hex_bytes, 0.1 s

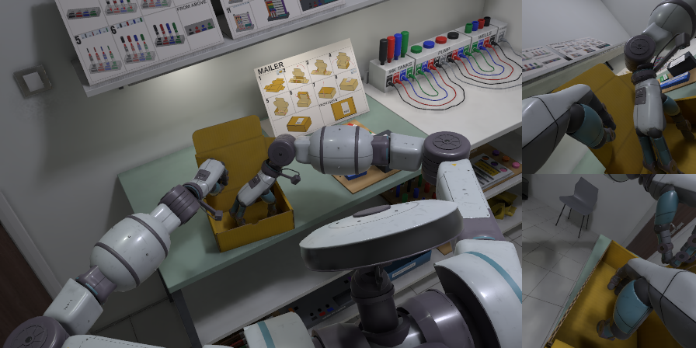R -129 1056 1038, 0 100 0, -95 0 -30, 70, tips 21 15 153, 29 107 154, 5 103 154. L -223 919 1063, 9 82 57, -31 57 -77, 0, tips 21 -49 153, 30 -64 154, 6 -63 154. Base. Camera 1879, -7 64 76, 99 11 0

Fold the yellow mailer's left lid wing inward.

80C7E574C800800800ADB80D8767E78007B380080D7D97F38318907A0793847834B7180D8818008007947F48007687E9800800800
